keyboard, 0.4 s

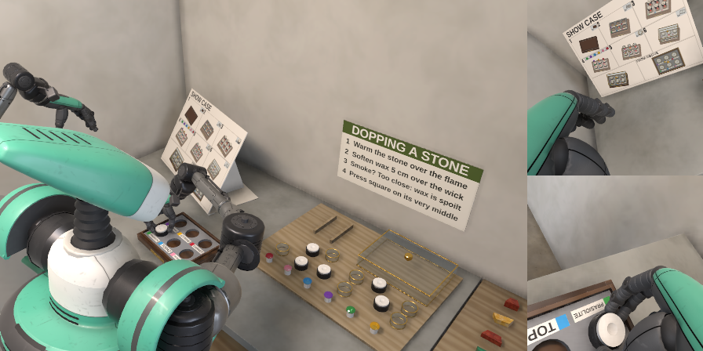R -292 888 1108, 0 100 -1, -98 0 17, 34, tips 14 22 125, 24 71 125, 6 71 125, -10 43 56, -22 41 51. L -511 607 1165, 0 100 0, -59 0 -81, 96, tips 15 12 123, 21 -106 124, 4 -106 125, -13 -107 122, -28 -104 102. Base. Camera 932, 1 53 85, 100 -1 0

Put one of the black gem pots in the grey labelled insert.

R> r1 z6 thumb -1 -11 2 index 0 7 1 middle 0 8 1
